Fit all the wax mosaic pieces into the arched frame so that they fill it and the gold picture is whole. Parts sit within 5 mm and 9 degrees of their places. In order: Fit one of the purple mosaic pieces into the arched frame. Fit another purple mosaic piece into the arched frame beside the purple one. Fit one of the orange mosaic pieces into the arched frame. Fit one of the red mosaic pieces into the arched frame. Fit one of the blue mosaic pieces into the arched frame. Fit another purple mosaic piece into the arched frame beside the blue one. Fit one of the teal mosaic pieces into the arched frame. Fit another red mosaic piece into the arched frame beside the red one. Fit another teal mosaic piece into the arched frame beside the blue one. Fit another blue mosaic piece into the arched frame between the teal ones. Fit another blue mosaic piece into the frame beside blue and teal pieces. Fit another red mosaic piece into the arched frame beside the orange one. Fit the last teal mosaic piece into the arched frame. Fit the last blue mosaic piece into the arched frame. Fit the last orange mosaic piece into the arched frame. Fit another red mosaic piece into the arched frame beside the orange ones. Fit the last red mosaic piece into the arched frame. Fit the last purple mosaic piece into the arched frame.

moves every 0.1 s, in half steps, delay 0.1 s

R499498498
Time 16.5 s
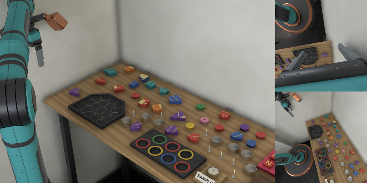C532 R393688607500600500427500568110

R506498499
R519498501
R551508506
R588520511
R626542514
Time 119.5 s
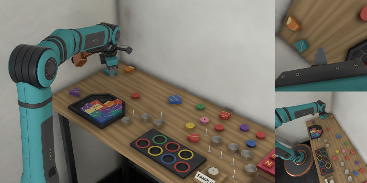C532 R464737660497598521530521407000

R475498630504418507500
R481500599502436504500
R488504566501456502500
R494504531503478501500
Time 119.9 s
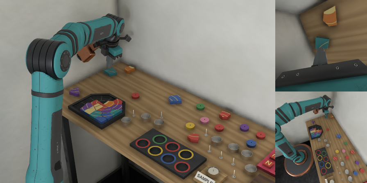C532 R461737681485597518567523429000

R497500511
hold
hold
hold
R500516500
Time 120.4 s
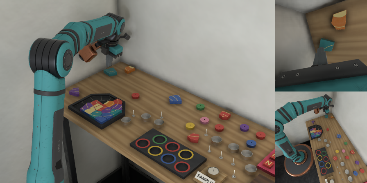C532 R460738684483597518571524434000

R498532501
R498538501
R500528500
R503512494
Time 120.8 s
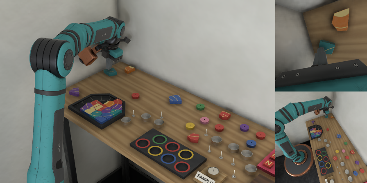C532 R460743684483597518571524434000

R509504488
R520502478
R529502469
R535502463
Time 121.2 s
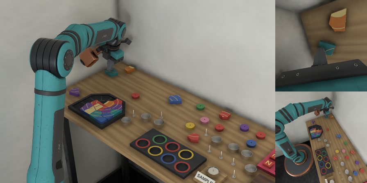C532 R461743682483597518571525434000

R537502459
R537502459
R535502460
R529502466
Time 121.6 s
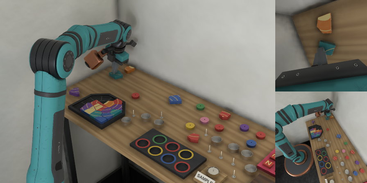C532 R467743676483597518571525434000

R521500475
R513488486
R507474492499500498540
R503468494496504497540
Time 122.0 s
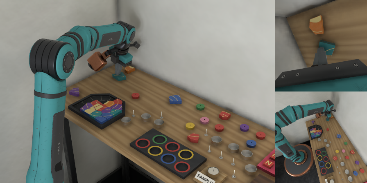C532 R471743673483597518571525434000

R504470491494512494540
R506482490488526491529
R508488489481540485500
R509490491475550484500
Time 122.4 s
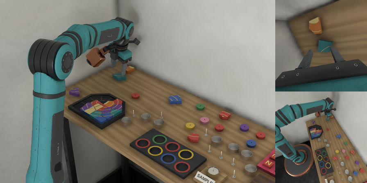C532 R472739672488598515566519427059

R507490492473552483500
R504492495479542486500
R503494494484530491500
hold
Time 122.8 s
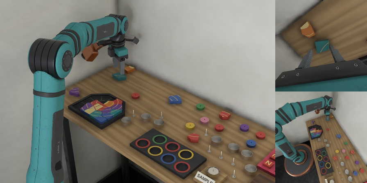C532 R473738671499600502544503410059

hold
R499496498500502500500
hold
hold
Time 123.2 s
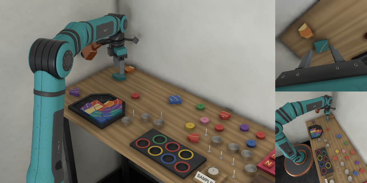C532 R473738671500600500540500408059

hold
R502516495
R502532492
R502540492
R502534495
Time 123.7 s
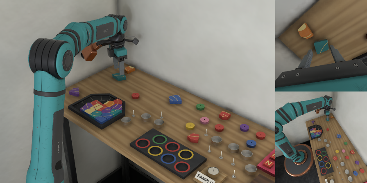C532 R473740670500600500539500408059

R501522497
R499514498
hold
hold
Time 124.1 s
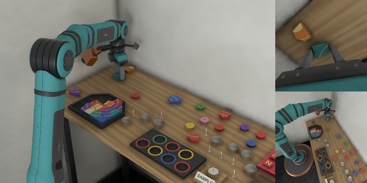C532 R473745670500600500539500408059

R501498497
R501498497500500500479
hold
hold
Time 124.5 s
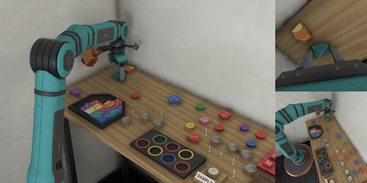C532 R473746670500600500539500408049

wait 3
R501476497
R500456496
R499438485
R495436466500502500500
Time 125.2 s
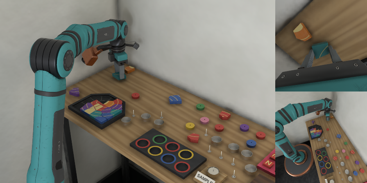C532 R473743670500600500539500408049

R488454431500514500500
R481472397500530500500
R471490375500558500500
R464496371500580500500
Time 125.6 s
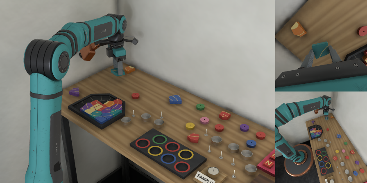C532 R472735661500600500534500406049

R460498385500596500500
R461498403501602502500
R464498422501602502500
R466498432501604502500
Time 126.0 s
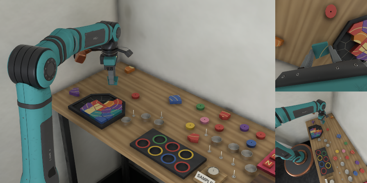C532 R466735642500600500485500401049

R466498441500604500500
R466496446500604500500
R467496452500602500500
R467498456500602500500
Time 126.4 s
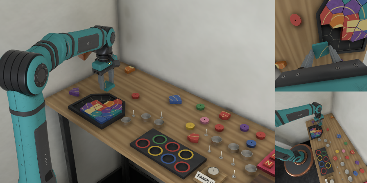C532 R460735632500600500431500427049

R467500461500602500500
R467502464500602500500
R468506467502602499500
R468512467502604499500
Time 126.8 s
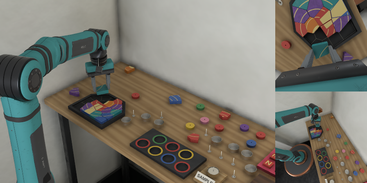C532 R455735625500600500402500478049

R469510469500604500500
R469506471500604500500
R468500474500602500500
R469496476500604500500
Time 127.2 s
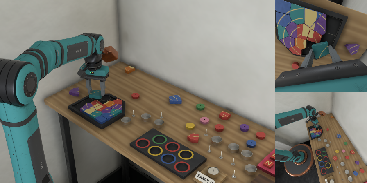C532 R450737620500600500407500537049

R469498476500604500500
R470498478500604500500
R471498479500602500500
R471496479500602500500
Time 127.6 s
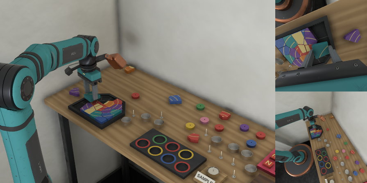C532 R445737617500600500444500583049

R472498481500604500500
R470496482500604500500
R468498483500604500500
R469498485498602501500
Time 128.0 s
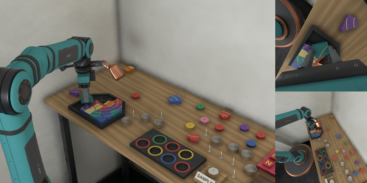C532 R440737614501600501501499600049

R472498486498598501500
R475498487499588503500
R481502490500568500500
R486504491500546500500
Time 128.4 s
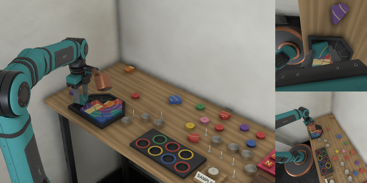C532 R435737611500600500555500584049

R495504496500524500500
hold
R499498498
hold
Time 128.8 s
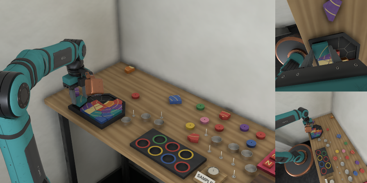C532 R433738611500600500571500571049

hold
hold
R501508497500502500500
R501516497
R500518496
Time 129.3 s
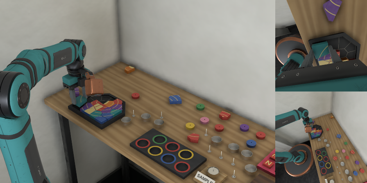C532 R433739611500600500571500570049

R499512494
R499512494
R500516496
hold
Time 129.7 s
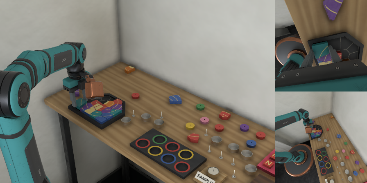C532 R433742610500600500571500570049

R500508500500500500510
R499500498502500499506
hold
hold
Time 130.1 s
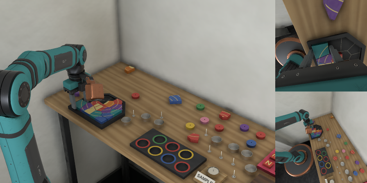C532 R433744610500600500571500570055

hold
hold
R499480498
R502466499500502500504
R513464500
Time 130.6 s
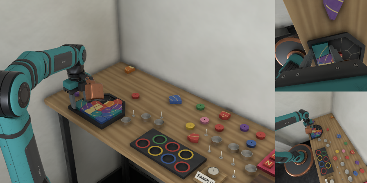C532 R433742610501600500571500570056

R530476502500506500500
R567490502500512500500
R603494506500520500500
R636492508500526500500
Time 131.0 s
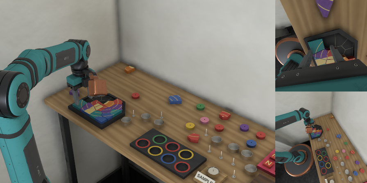C532 R440739611500600500574500567059

R656488511500530500500
R665490511500532500500
R669492511500532500500
R669496511499532498500
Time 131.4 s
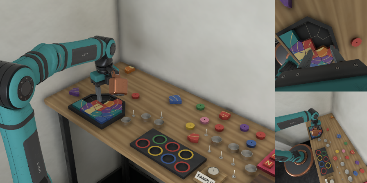C532 R465737613499600500584500554059

R671498510499532498500
R669500511501532497500
R671498510501532497500
R670498512501532497500
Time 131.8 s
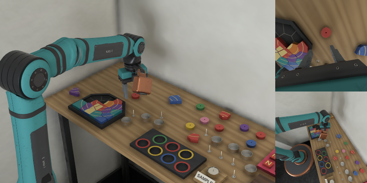C532 R493737615499600500593501537059

R669498511499532498500
R661500511499530498500
R646500510499528498500
R611500508501522497500
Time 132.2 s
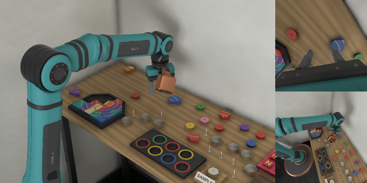C532 R520737617499600500598501520059

R574500506501514497500
R537500501
hold
R503498501500502500500
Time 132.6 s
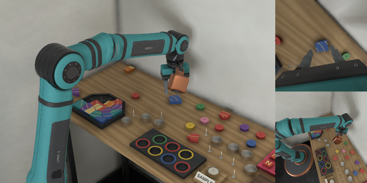C532 R533738618500600500599500513059

hold
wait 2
R499498498
R499502498
R497518499500498500500
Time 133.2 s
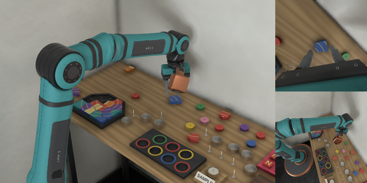C532 R533738618500600500599500512059

R496534500500496500500
R496540502
R497532499
hold
